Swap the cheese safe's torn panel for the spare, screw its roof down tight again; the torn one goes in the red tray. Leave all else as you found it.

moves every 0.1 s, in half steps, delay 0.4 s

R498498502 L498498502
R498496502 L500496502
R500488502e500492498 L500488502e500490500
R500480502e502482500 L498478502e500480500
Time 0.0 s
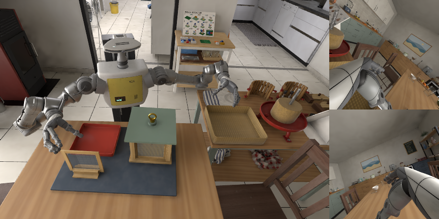C541 R413642364582537456472458414103t509490633i525612635m507613635r489613631e316692428 L588640443447532421416493554104t509510633i525388635m507387635r489387631e583688557

R498470502e500472500 L498470502e500470500
R498462502e500464500 L500462502e500464500
R500454502e500456498 L500454502e500456498
R500446502e501450496 L498446502e502450498
R498444502e501448494 L498444502e505448497
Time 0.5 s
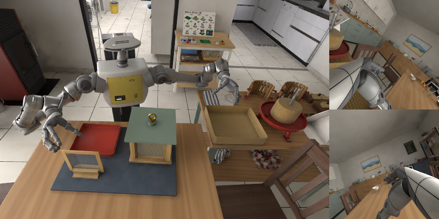C541 R413639364582537456472458414103t509490633i525612635m507613635r489613631e316690428 L588637443447532421416493554104t509510633i525388635m507387635r489387631e584686557

R498450502e501454496 L500450502e502452498
R498456502e500458500 L500456502e500456500
R498458502e500458502 L498456502e500458500
R498456502e500458500 L497454504e500458500
R500456502e500458498 L497454504e500456498
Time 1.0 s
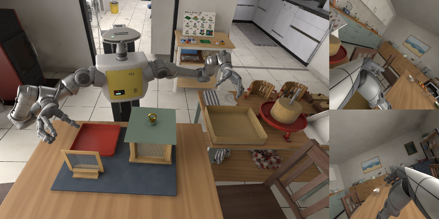C541 R413627364582537456472458414103t509490633i525612635m507613635r489613631e316678427 L588626443447532421416493554104t509510633i525388635m507387635r489387631e584674557

R500458502e500460500 L500458502e500458500
R498456502e500460500 L500456502e500458500
R498458502e500460500 L498458502e500458500
R497456504e500460500 L498456502e500458498
R499456504e500458498 L498454502e500456498
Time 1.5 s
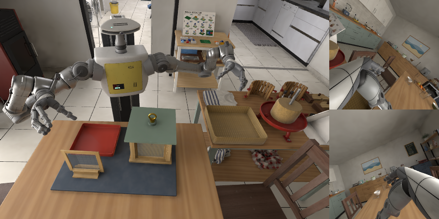C541 R413614364582537456472458414103t509490633i525612635m507613635r489613631e316666427 L588613443447532421416493554104t509510633i525388635m507387635r489387631e584662557

R500458502e500460500 L498456502e500458500
R498458502e500460500 L500458502e500458500
R498456502e500460500 L500458502e500458500
R498458502e500460500 L498458502e500458500
R498458502e500460498 L498456502e500458500
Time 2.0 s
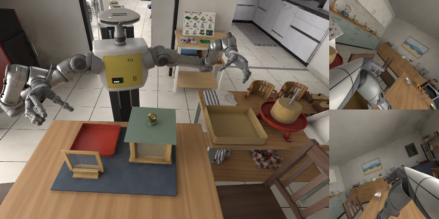C541 R413603364582537456472458414103t509490633i525612635m507613635r489613631e316654427 L588601443447532421416493554104t509510633i525388635m507387635r489387631e584651557

R498460502e500462498 L498458502e500460498
R500458502e500460498 L499458504e500460498
R500458502e500460500 L499460504e500460500
R497458504e502460500 L498458502e500458500
R497462504e502464502 L498460502e500460500
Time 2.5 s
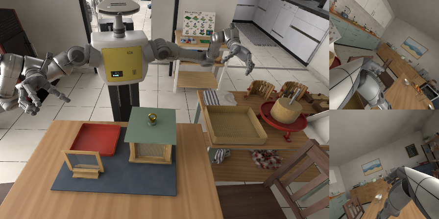C541 R413592364582537456472458414103t509490633i525612635m507613635r489613631e316643427 L588590443447532421416493554104t509510633i525388635m507387635r489387631e584639557

R498466502e501468504 L498466502e498464502
R500474502e501474504 L498474502e496474501
R500484502 L498484502e498486500
Le500496500
L500496502
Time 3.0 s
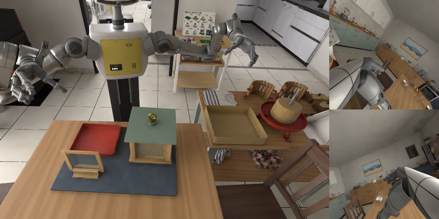C541 R413582364582537456472458414103t509490633i525612635m507613635r489613631e316633427 L588580443447532421416493554104t509510633i525388635m507387635r489387631e584629557

hold
hold
L497496504
B495498500
B483492500
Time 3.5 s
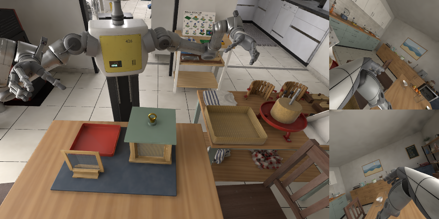C541 R413579364582537456472458414103t509490633i525612635m507613635r489613631e316629428 L588577443447532421416493554104t509510633i525388635m507387635r489387631e583625557

B469485500
B458480500
B451477500
B450477500
B455479500
B464483500
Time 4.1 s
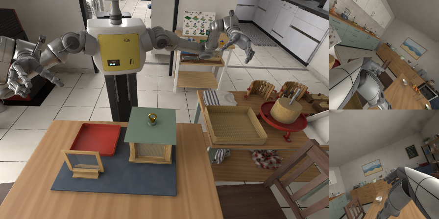C541 R408579371582537456472458414103t509490633i525612635m507613635r489613631e311629434 L582578450447532422416493554104t509510633i525388635m507387635r489387631e578625563

B477488500
B490495500
hold
hold
hold
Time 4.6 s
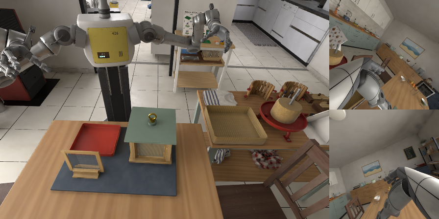C541 R389579391582536456472458414103t509490633i525612635m507613635r489613631e293629453 L563577470447532421416493554104t509510633i525388635m507387635r489387631e560625583

hold
hold
hold
hold
hold
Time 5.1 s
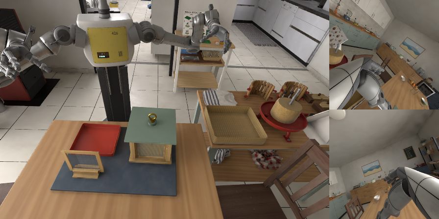C541 R389579391582537456472458414103t509490633i525612635m507613635r489613631e291629455 L564578470447532422416493554104t509510633i525388635m507387635r489387631e559625585

hold
R505506505498496502500t500502501i500498501m500498500r500498500 L491502496501504496500t500498501i500502501m500502500r500502500
R517518508493492505500t501505501i500495501m500494500r500495500 L480510488504508491500t501495501i500506501m500506500r500506500
R532536511488484510500t501508500i500492500m500491500r500492500 L465520472508514483500t501492500i500508500m500509500r500509500
R544548513485478515500t502509500i500492499m500490500r500490500 L453528460509518477500t502491500i500508499m500510500r500510500
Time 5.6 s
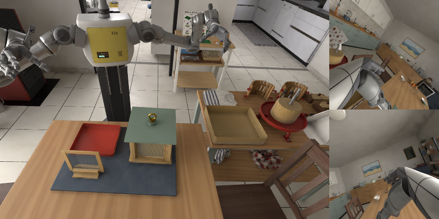C541 R388579391582537456472458414103t509490633i525612635m507613635r489613631e291629455 L563577470447532421416493554104t509510633i525388635m507387635r489387631e558625585

R552554513483474515500t502510500m500490500r500489500 L448532455509522475500t502490500m500510500r500510500
R556558516480474516500t502510500i500495499m500490500r500489500 L446536454510522473500t502490500i500505499m500510500r500510500
R556560516480474516500t502510500i500493500m500490500r500490500 L444534454510522473500t502490500i500507500m500510500r500510500
R556558518480472516500t502510500i500490500m500489500r500490500 L442534453512522474500t502490500i500510500m500511500r500510500
R556558516482472517500t502510500i500489500m500489500r500490500 L443534451512524472500t502489500i500511500m500511500r500510500
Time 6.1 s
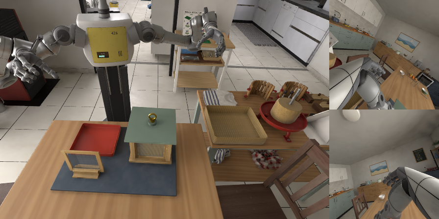C541 R397588394584540463488448416084t510500634i525601636m506602635r489602631e291632457 L555583463444544430422501563084t510499634i525399636m506398635r489398631e560622583

R556558516482472517500t502510500i500489500m500489500r500489500 L443534451510524471500t502490500i500511500m500511500r500511500
R556558516480472516500t501508500i500490500m500495500r500495500 L443536451510522473500t501491500i500510500m500505500r500505500
R558558516480472516500t500502500i500495500m500496500r500496500 L442536453510522473500t500498500i500505500m500505500r500505500
R556556516482474517500t500502500i500496500 L444534454510522473500t500498500i500505500
R554554515482474517500t500506499i500496499m500497499 L446534456509522475500t500497500i500503500
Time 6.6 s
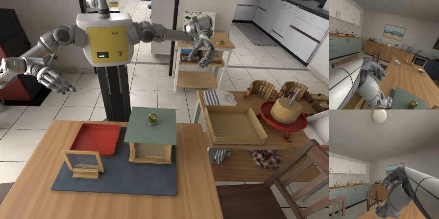C541 R413604398584548476516434427053t513517634i525587635m506584635r489585631e291632457 L540594450445565448439511579053t513483634i525413635m506416635r489415631e566610575

R556554516482472517500t500501500i500499500m500499500 L446534456509522475500t500501500i500501500
R556556516480474516500t500505500i500497500m500498500 L446534454510522473500t500499500i500501500
R556558516480474516500t500498501i500501501m500501501 L443534451510522473500
R558558516482472519500m500501500 L441534451510524473500
R558554518482472519500 L438536453510524473500
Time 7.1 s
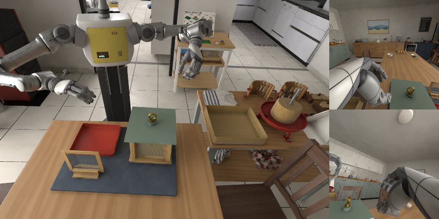C541 R428620402581557487543427447037t514524634i525578635m506578635r489579631e294618447 L526605438454582466460515591038t514476634i525422635m506423635r489421631e569589563

R557554520480474518500t500499500 L436536452510524471500
R553554519480476518500 L438534454510522473500
R550548516482476517500 L441532457509522475500
R542540513487480514500 L449532461509520477500
R534530511489484512500 L454528466508518479500
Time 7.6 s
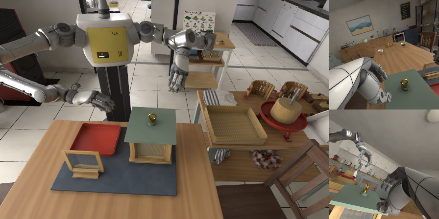C541 R444636407574567495564428473039t514523634i525578636m506578635r489579631e308595430 L511616425471594484485512598037t514476634i525423635m506423635r489422631e570598533

R523520509492490509500 L459522471506514481500
R513510507495494505500 L464518476505512485500
R505504505 L471516482502510488500
L479512485502508490500
L486508491501506494500
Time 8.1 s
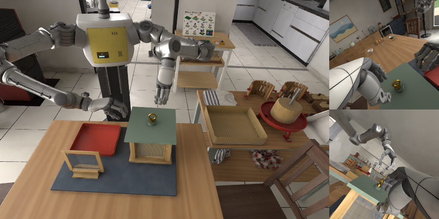C541 R455648410566575499575434494039t514523634i525579636m506578635r489579631e327587420 L499624415488599496504505600037t514476634i525423635m506423635r489422631e563603507

L489502494501504496500
hold
L498500502
hold
hold
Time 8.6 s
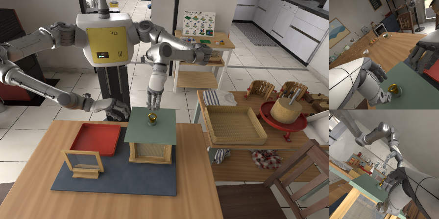C541 R457650410564577499577436498039t514523634i525579636m506579635r489579631e331586419 L493629410499600500513500599037t514476634i525423635m506423635r489422631e558604496

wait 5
R499496506 L499496504
hold
hold
hold
R507508497 L498514500500498500500
